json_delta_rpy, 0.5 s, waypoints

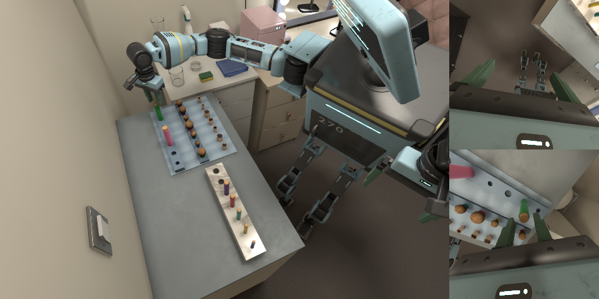R 433 -665 140, 0 0 -100, 33 -94 0, 36. L 362 180 343, 0 0 -100, 0 -100 0, 110. Base. Camera 758 58 818, -41 -40 -82, -69 73 -1

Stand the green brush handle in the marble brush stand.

{"right": {"position": {"x": 0.6, "y": 0.5, "z": -38.4}}, "left": {"position": {"x": 0.0, "y": -0.1, "z": 0.0}}, "base": {"forward": -0.1, "left": -0.1, "turn_left": 0.0}}
